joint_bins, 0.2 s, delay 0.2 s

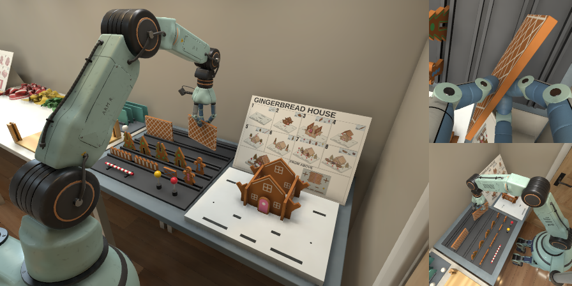R joints 7 29 75 5 70 13, 546 -48 166, -4 7 -100, 93 -36 -7, 5, tips 0 -10 146, 7 8 143, -6 8 143. Torso joints 226. Base. Camera -268 -434 573, 81 33 -49, 38 -92 1

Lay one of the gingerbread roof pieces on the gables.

143 126 129 137 138 138 0 128 128 128 129 127 128 128 128 128 128 128 128 128
